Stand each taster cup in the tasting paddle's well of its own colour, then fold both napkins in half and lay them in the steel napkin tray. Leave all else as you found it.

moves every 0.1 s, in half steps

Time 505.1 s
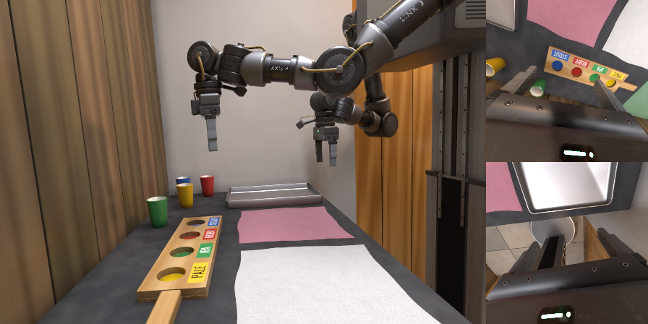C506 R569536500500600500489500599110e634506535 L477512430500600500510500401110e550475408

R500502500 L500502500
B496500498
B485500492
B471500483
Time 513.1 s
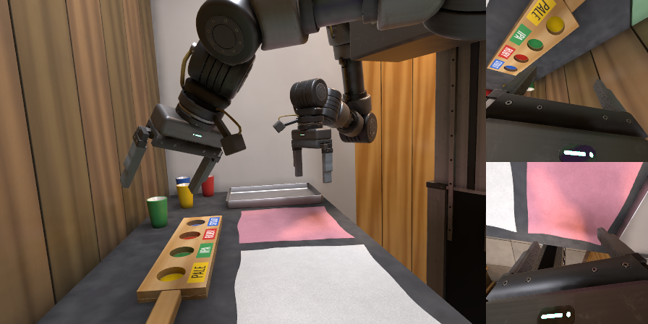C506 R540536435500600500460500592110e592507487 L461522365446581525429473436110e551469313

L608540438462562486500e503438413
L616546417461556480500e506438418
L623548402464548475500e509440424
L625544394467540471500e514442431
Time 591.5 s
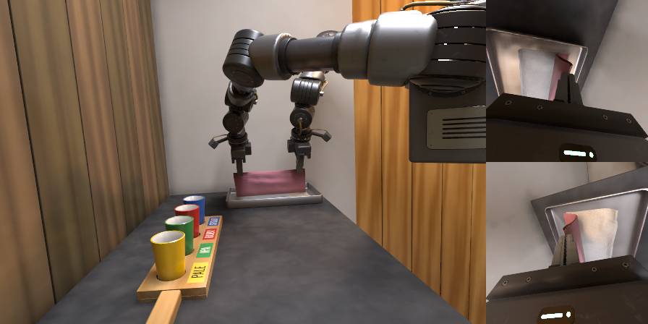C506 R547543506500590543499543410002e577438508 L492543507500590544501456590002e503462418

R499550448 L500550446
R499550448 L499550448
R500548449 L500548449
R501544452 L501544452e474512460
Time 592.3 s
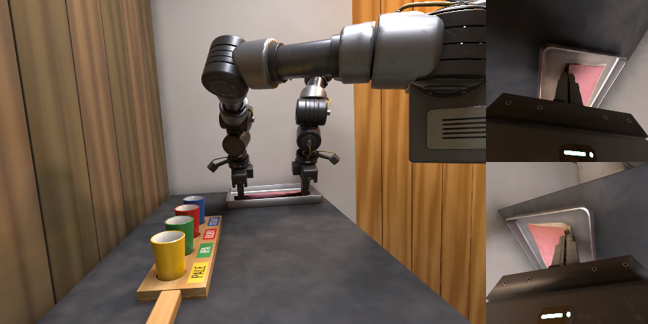C506 R546560488500590543499544410002e565452495 L492559489500590543501457590002e492469403

R499518480 L500518479
hold
L500502500
R501502501
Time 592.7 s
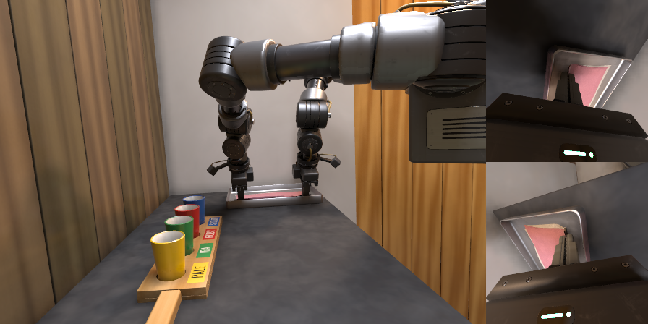C506 R546561486500590543499543410002e564454493 L492561487500590543501457590002e491470401

hold
hold
R500502500500500500518 L499502499500500500518
hold
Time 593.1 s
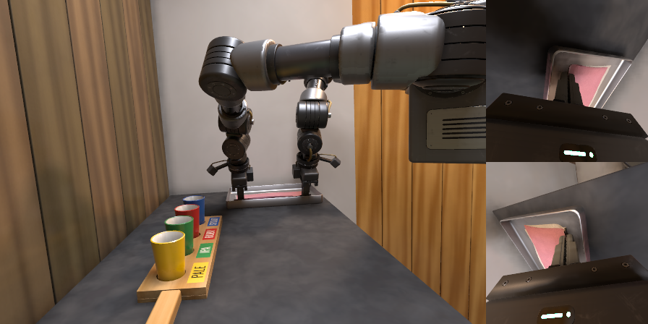C506 R546561486500590543499543410002e564454493 L492561487500590543501457590004e491470401

hold
hold
hold
hold
R501488496 L501486496
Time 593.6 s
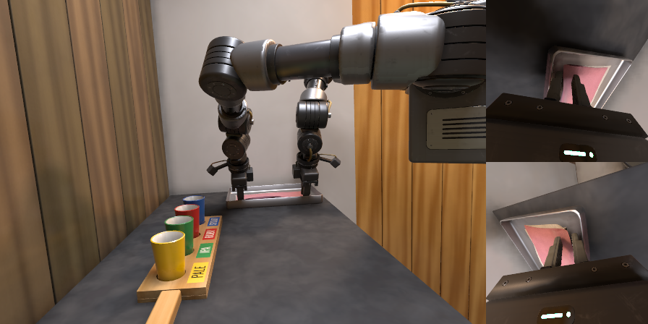C506 R546561486500590543499543410020e564454493 L492561487500590543501457590020e491470401

R501462487 L502460489
R503432479 L502430480
R507408471e522420482 L507408471e495430463
R517398467500500500540 L517396467500500500540e498420458
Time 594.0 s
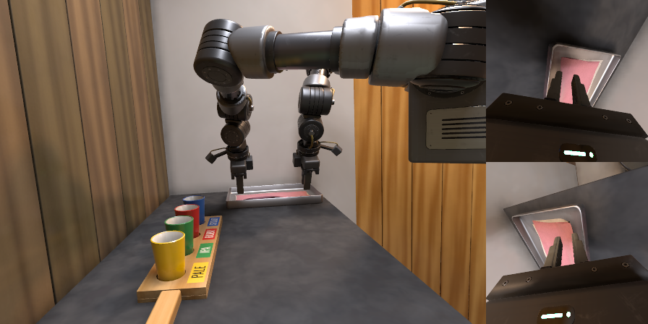C506 R547549483500590543499543410020e566444491 L492549483500590544501456590020e489461396

R528398463500500500540e538400470 L530398465500500500540e501420457
R535412467500500500540e541404464 L537412469500500500540
R536430473501500499540 L536430473500500500540
R526456483501500499540 L526456480499500499540
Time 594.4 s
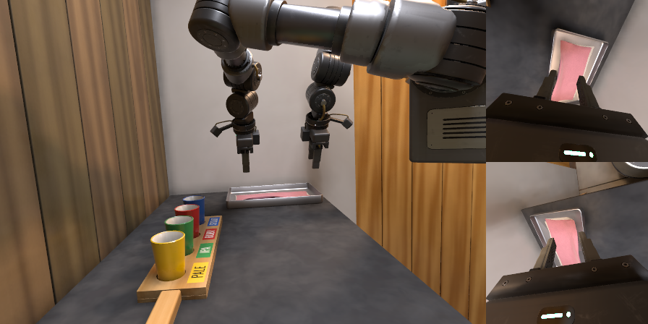C506 R553530476500590544499544410052e574426485 L499530476500590544501456590048e490447388

R512480492499500499538 L512480492499500499540
L500498500499500499530
hold
hold
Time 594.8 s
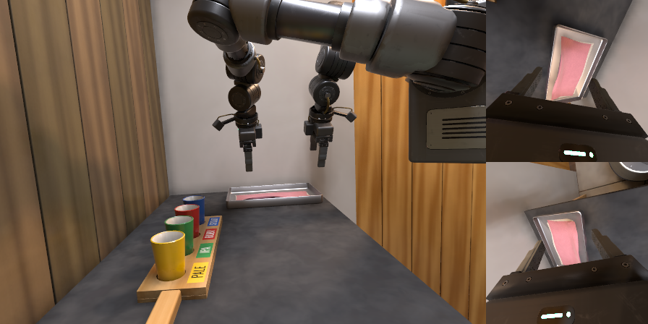C506 R554527475500590543499543410090e576424485 L500527475500590543501457590090e490445387

hold
hold
hold
hold
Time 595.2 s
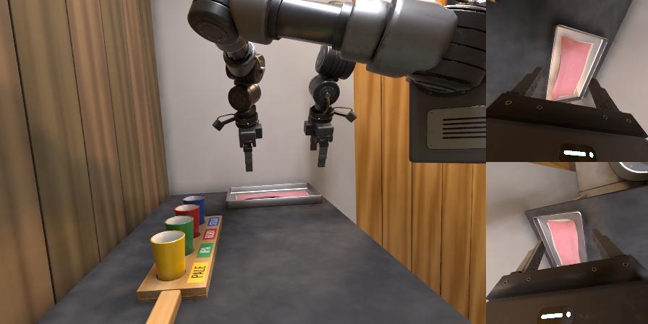C506 R554527475500590543499543410090e575424485 L500527475500590543501457590090e490445387

hold
hold
hold
hold
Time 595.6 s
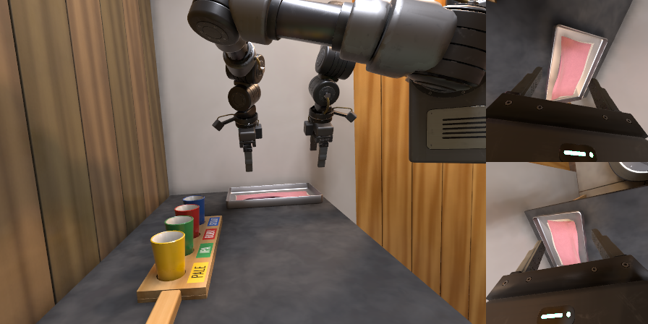C506 R554527475500590543499543410090e575424485 L500527475500590543501457590090e490445387

hold
hold
hold
hold
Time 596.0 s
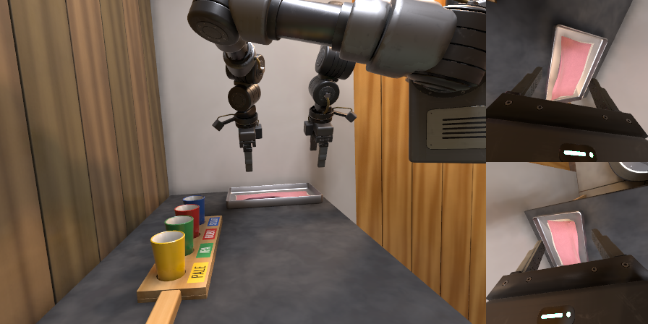C506 R554527475500590543499543410090e575424485 L500527475500590543501457590090e490445387

done
